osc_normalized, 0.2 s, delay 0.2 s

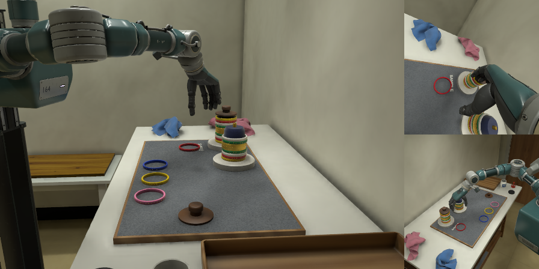R 530 128 158, 3 0 -100, 26 96 0, 83, tips 15 -3 124, 21 96 125, 4 96 125, -12 96 122, -27 95 107. Camera 760 -872 361, -21 94 -27, 98 22 0

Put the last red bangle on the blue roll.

[-0.083, 0.056, -0.078, 0.000, -0.003, 0.167, -0.74, 0.000, 0.000, 0.000, 0.000, 0.000, 0.000, 0.000, 0.000, 0.000, 0.000, 0.000, 0.000, 0.000, 0.000, 0.000]
